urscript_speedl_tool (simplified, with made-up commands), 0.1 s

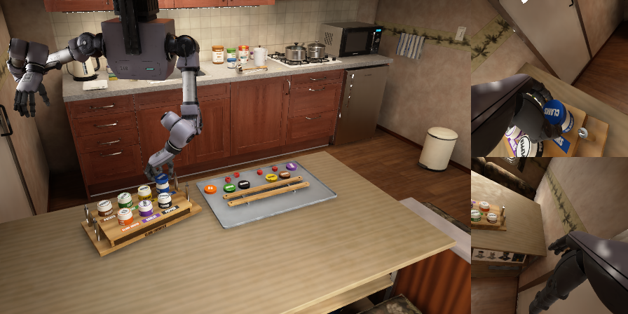R -776 482 1279, 0 100 0, -10 0 -99, 96, tips 15 -12 123, 26 105 124, 5 106 125, -16 106 122, -40 102 103. L -289 717 1149, 2 100 0, 100 -2 8, 46, tips 16 -17 124, 23 -78 125, 5 -77 125, -12 -43 55, -28 -40 51. Base. Camera 1673, 0 48 88, 100 -1 0

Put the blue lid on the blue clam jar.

right: speedl(in_tool([0.000, 0.000, 0.000, 0.00, 0.00, 0.00]), a=5)
right: rq_move(0)
right: set_thumb([0.000, 0.000, 0.000])
right: set_index([0.000, 0.000, 0.000])
right: set_middle([0.000, 0.000, 0.000])
right: set_ring([0.000, 0.000, 0.000])
right: set_little([0.000, 0.000, 0.000])
left: speedl(in_tool([-0.010, -0.009, 0.001, -0.30, 0.06, -0.01]), a=5)
left: rq_move(172)
left: set_thumb([0.000, 0.000, 0.000])
left: set_index([0.000, 0.000, 0.000])
left: set_middle([0.000, 0.000, 0.000])
left: set_ring([0.000, 0.000, 0.000])
left: set_little([0.000, 0.000, 0.000])
set_base([0.000, 0.000, 0.00])
